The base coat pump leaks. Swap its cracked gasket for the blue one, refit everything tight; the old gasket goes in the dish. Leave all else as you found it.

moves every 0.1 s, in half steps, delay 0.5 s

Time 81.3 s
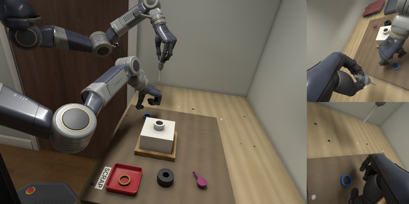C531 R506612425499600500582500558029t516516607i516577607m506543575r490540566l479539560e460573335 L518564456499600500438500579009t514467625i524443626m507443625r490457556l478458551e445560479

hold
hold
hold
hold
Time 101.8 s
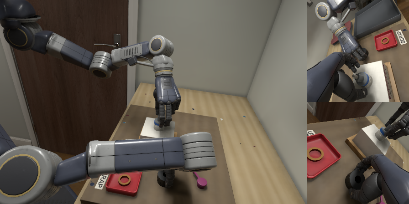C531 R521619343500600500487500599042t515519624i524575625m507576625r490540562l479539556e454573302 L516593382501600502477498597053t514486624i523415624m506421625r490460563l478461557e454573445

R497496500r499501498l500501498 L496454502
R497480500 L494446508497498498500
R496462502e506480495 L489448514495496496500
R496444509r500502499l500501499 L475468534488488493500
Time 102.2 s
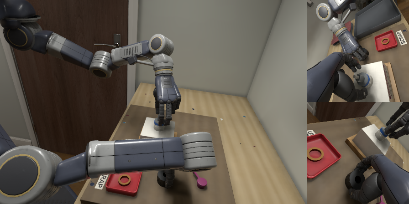C531 R521619343500600500487500599042t515519624i524575625m507576625r490541558l479540553e454573302 L516592382501600502477498597051t514486624i524421626m506421625r490460565l478461558e454572445

R494434518500496500500 L461488553480482490500
R493422537500492500500 L453498564476478489500
R491416553500488500500 L450502568474478488500
R491414560500486500500 L451514563475478487500
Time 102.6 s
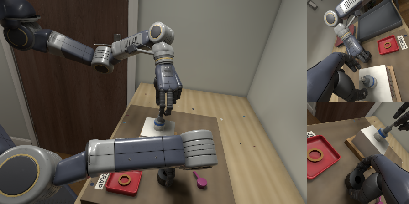C531 R521616343499600500487500599042t515519624i524575625m507576625r490542556l478541551e454572302 L515582383502600501476499597051t514486624i524421625m506421625r490460566l479461559e456568445

R489414562500486500500e526446539 L456524557475476487500
R488418563500486500500 L460538550474476488500
R489426566500484500500 L462550544474478488500
R487448575500482500500 L466550539477480488500
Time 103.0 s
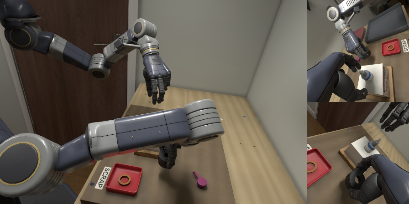C531 R520601349500600500483500599042t515519624i524575625m507576625r490543556l478542551e456566302 L507579393510599487464516592051t514486624i524421625m506421625r490460566l479461559e449579456

R488470581500482500500 L471546536480480490500
R488488573500484500500 L476540529483482493500
R489500559501486498500 L479532525486486492500
R492512534501492498500 L484524518490490493500
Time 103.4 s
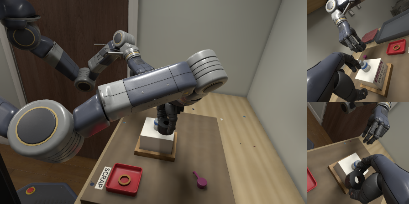C531 R518583362500600500472500596042t515519624i524575625m507576625r490543556l478542551e462555310 L499585405524592470451538578051t514486624i524421625m506421625r490460566l479461559e429600463

R496520512 L487516511494494495500
R497516500 L493506502
hold
L498500499
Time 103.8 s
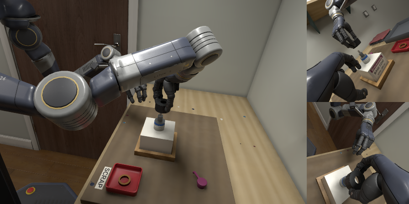C531 R516577379500600500459500591042t515519624i524575625m507576625r490543556l478542551e465549324 L494595413536585461444553563051t514486624i524421625m506421625r490460566l479461559e407614456

hold
hold
hold
R497498498 L498500499
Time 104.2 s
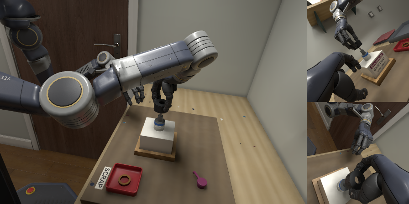C531 R516580382500600500457500591042t515519624i524575625m507576625r490543556l478542551e465550328 L492597415541582459443558559051t514486624i524421625m506421625r490460566l479461559e398618451

L500500497
R497500498
R497500498
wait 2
R497506498t502523495i499489498m499489497
R497516498t502525494i499487498m499487497
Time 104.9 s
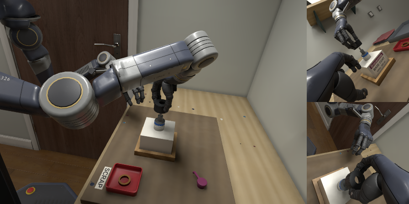C531 R516580382500600500458500591042t515519624i524575625m507576625r490543556l478542551e465550327 L492598414540582459443557559051t514486624i524421625m506421625r490460566l479461559e398618451

R498526499t502526494
R498530499
R497530498e500510497
R497528498t501524494e498506499 Le501500506
R498524499t501523495i499488498m500488497 L496500499
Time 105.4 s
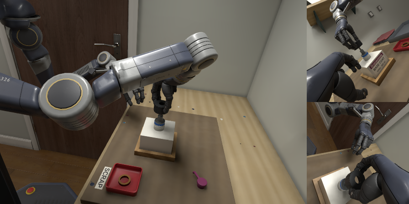C531 R516581382500600500458500591041t515519624i524575625m506576625r490543556l478542551e465551327 L492598414540582459443557559051t514486624i524421625m506421625r490460566l479461559e398618451

R498520499t501521495i499489498m500489497
R496518499t501520496i499490498
R496518499t501519496m500490497
R498516499i499491498
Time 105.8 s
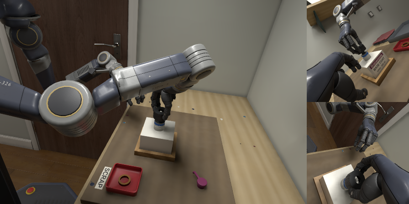C531 R516587382500600500457500591041t515519624i524575625m506575625r490543556l478542551e465554326 L492598414540582459443557559051t514486624i524421625m506421625r490460566l479461559e398617450

R497516500500502500500t501519496
R498516499499522502500t501520496
R498514499499546502500t502525494i499490498m500491498
R500512497498572499500t502528493m500490498e476550428
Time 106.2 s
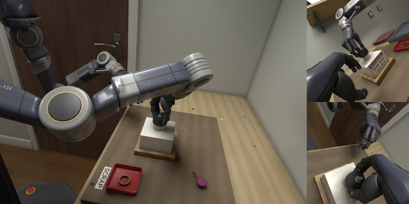C531 R516593382500600500458500591041t515519624i524575625m506575625r490543556l478542551e465557325 L492598414540582459443557559051t514486624i524421625m506421625r490460566l479461559e398618451

R500502497500590500500i498488498m499487497e469544420
R498502496500598500500t502525494i498487498
R500502497500598500500
R498504499501598498500i498486497
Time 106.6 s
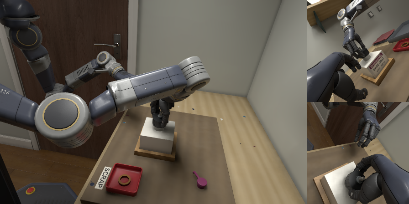C531 R516595382500600500468500595041t515518624i524574625m506575625r490543556l478542551e464559323 L492598414540582459443557559051t514486624i524421625m506421625r490460566l479461559e398618451

R498504499501600498500
R500504497500600500500t501522495i499488498m500487497
R500504497500598500500t501521495m500488497
R500504497500600500500e520486540
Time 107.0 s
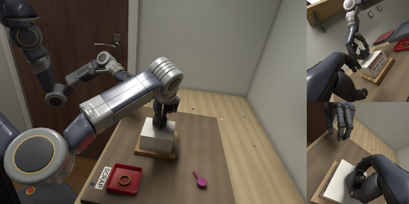C531 R516595382500600499533501594041t515520624i524575625m506576625r490543556l478542551e458569308 L492598414540582459443557559051t514486624i524421625m506421625r490460566l479461559e398618451

R500502497500600500500
R500504497498600499500t501520496i498489498
R500504497498600499500
R500502497498600499500m500489497e518482590
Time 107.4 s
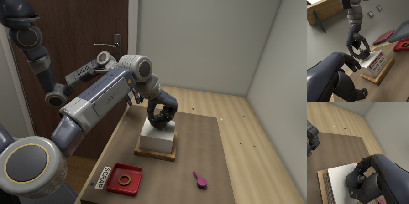C531 R516596382500600500588500547041t516520624i524575625m506576625r490543556l478542551e456571304 L492598414540582459443557559051t514486624i524421625m506421625r490460566l479461559e398618451

R498502496498598499500m500490497
R498504496499594502500e509468586
R497504498499588502500e514424572
R497504498498578499500t501522495e510410557
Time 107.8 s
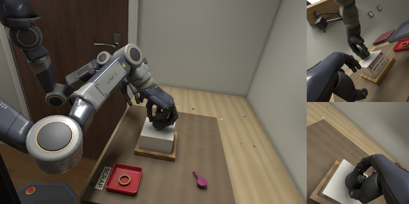C531 R516596382500600501597500475041t515519624i524575625m506575625r490543556l478542551e460568316 L492598414540582459443557559051t514486624i524421625m506421625r490460566l479461559e398618451

R496504495498564499500t502523495i498489498m500488497e502430554
R498502496500542500500t502524494e498460540
hold
Ri499488498
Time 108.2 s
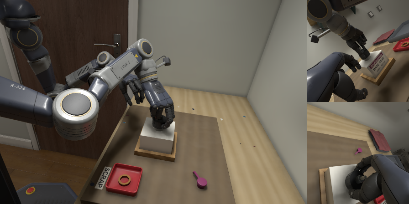C531 R516596382499600501557501418041t515519624i524574625m506575625r490543556l478542551e463563336 L492598415540582459443557559051t514486624i524421625m506421625r490460566l479461559e398618451

hold
Rt502522495i499489498m500489497
Rt501510498i499495499m500495499
R498502496500496500500t500499500i499500500m500501500
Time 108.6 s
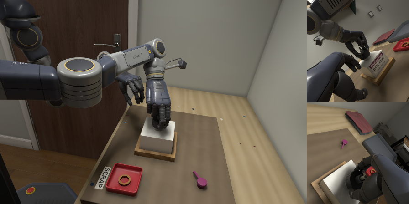C531 R516596382500600500520500402041t515519624i523574625m506575625r490543556l478542551e464548346 L492598415540582459443557559051t514486624i524421625m506421625r490460566l479461559e398618451

R497502498500480500500t500498500i500502500m500502500
R497502498498462499500t500498500i500503500m500503500
R497500498498438499500t499497500i500504500m500504500
R498498496500414500500t499496500i500504500r500499502l500499501e505492412
R498498496502402501500i500503500r500498506l501498505
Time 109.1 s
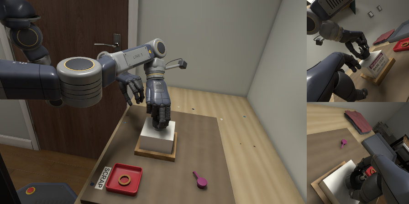C531 R516596382500600500520500402042t515518624i524574625m506575625r490543556l478542551e464548346 L492598415540582459443557559051t514486624i524421625m506421625r490460566l479461559e398618451

R497498498502400501500t500499500r500499504l500499504e492494400
R497498500500400500500r500497504l501499506
R497496500500400500500r500498504e477506403
R497496500502398501500l501499504
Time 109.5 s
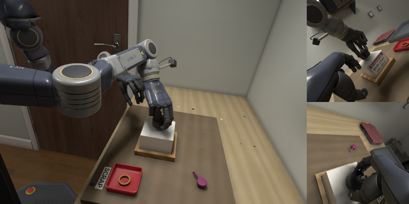C531 R516596382501600500547499412048t515515624i524578626m506579625r490543556l478542551e465549337 L492598415540582459443557559051t514486624i524421625m506421625r490460566l479461559e398618451

R498498499502398501500r500500502l500500502e469516420
R498498499501406498500r500500502e474510441
R500496500501414498500e480512460
R500498500502418501500r500501501
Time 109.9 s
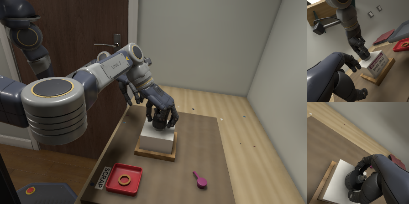C531 R516596382500600500598500478053t515512624i524581626m506580625r490540562l478539557e464547315 L492598414540582459443557559051t514486624i524421625m506421625r490460566l479461559e398618451

R500500500502420501500
R500498500501420498500
R498498499500416500500e514522535
R497498500500410500500
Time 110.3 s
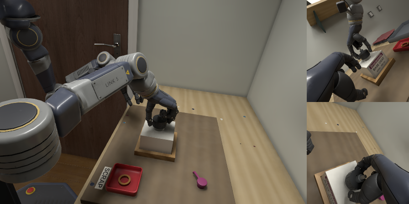C531 R516596382500600499586500550053t515513624i524581626m506580625r490539565l478539560e458549299 L492598414540582459443557559051t514486624i524421625m506421625r490460566l479461559e398618451

R497498500501408498500
R497500500501410498500
R497498500500414500500e528466600
R497498500498428499500
